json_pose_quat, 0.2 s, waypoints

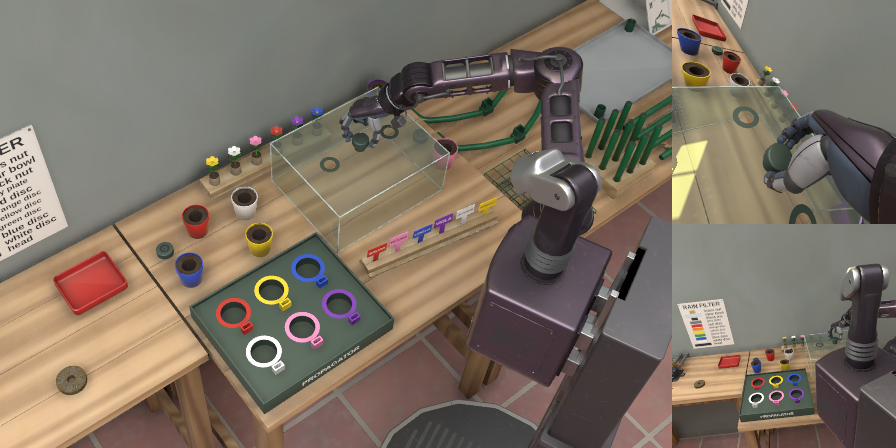R 516 -306 151, -1 12 -99, 99 12 0, 38, tips 13 14 104, 20 65 105, 5 65 105, -8 34 56, -18 32 50. Base. Camera -11 826 1511, 27 -54 -80, -87 -49 3
{"arm": {"position": [0.516, -0.306, 0.151], "rotation": [0.045, -0.663, -0.746, -0.040], "gripper": 0.038, "thumb": [0.013, 0.014, 0.104], "index": [0.020, 0.065, 0.105], "middle": [0.005, 0.065, 0.105], "ring": [-0.008, 0.034, 0.056], "little": [-0.018, 0.032, 0.050]}, "base": [0.000, 0.000, 0.000]}

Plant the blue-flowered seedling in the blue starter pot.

{"arm": {"gripper": 0.031, "thumb": [0.013, 0.018, 0.104], "index": [0.020, 0.060, 0.105], "middle": [0.005, 0.061, 0.105]}}
